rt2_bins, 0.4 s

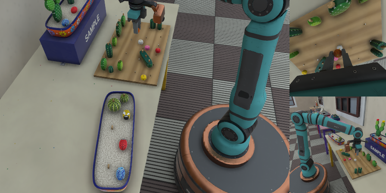R 592 -331 861, 0 -1 -100, -18 -98 1, 25. Camera 375 655 1583, 11 -61 -78, -98 -18 0

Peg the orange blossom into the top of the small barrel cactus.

0 123 205 136 129 128 164 254
